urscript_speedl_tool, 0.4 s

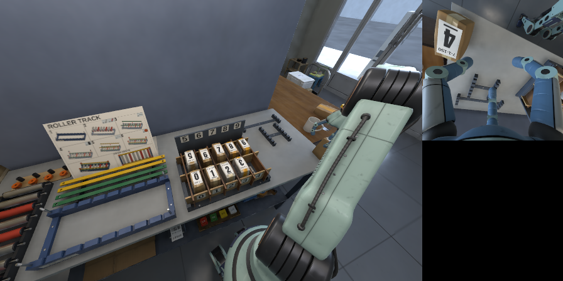R 554 504 477, -10 99 -3, -97 -11 -22, 79, tips 0 -48 147, 41 24 147, -41 24 146. Base. Head -30 47. Camera 1528, 0 74 68, 100 0 0

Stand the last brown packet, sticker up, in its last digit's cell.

speedl(in_tool([-0.010, -0.188, 0.027, -0.02, -0.01, 0.02]), a=5)
rq_move(112)
set_thumb([0.000, 0.000, 0.000])
set_index([0.000, 0.000, 0.000])
set_middle([0.000, 0.000, 0.000])
set_base([0.000, 0.000, 0.000])
set_head([0.00, 0.00])
